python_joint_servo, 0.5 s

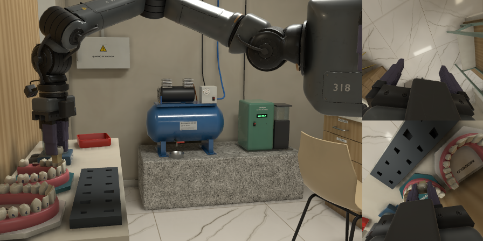R joints -7 117 -20 86 -64 28 -2, 340 -680 115, 0 0 -100, 100 2 0, 25. L joints 158 13 -114 118 -48 55 -158, 321 12 320, 0 0 -100, 0 -100 0, 94. Torso joints 548. Base. Camera 1015 -56 333, -90 -40 -17, -41 91 0
right.servo_j([-0.124, 2.035, -0.350, 1.499, -1.115, 0.494, -0.026])
right.gripper.move(0.025)
left.servo_j([2.753, 0.229, -1.991, 2.054, -0.840, 0.954, -2.763])
left.gripper.move(0.094)
torso.move(0.548)
base.move(0.000, 0.000, 0.000)

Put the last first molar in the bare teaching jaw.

right.servo_j([-0.110, 1.946, -0.345, 1.279, -1.233, 0.487, 0.781])
right.gripper.move(0.017)
left.servo_j([2.753, 0.228, -1.991, 2.055, -0.840, 0.954, -2.763])
